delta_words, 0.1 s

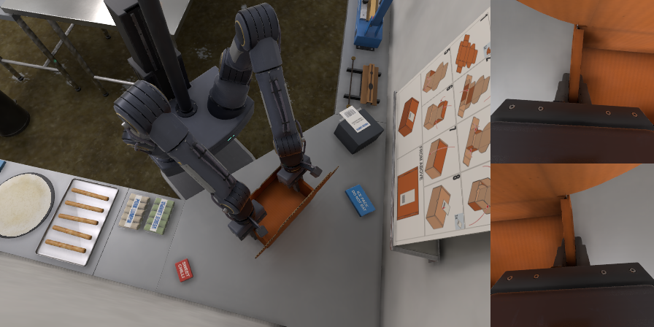R 18 921 165, 26 93 -26, -70 0 -71, 9. L 167 923 326, 26 93 -25, -70 1 -71, 10. Base. Camera 948, -2 91 41, 100 2 0

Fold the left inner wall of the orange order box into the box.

R left 2 down 1 away 4 tipaway 0 close 1 L left 4 up 1 away 2 tipnear 1 tipright 1 close 1 B500500500
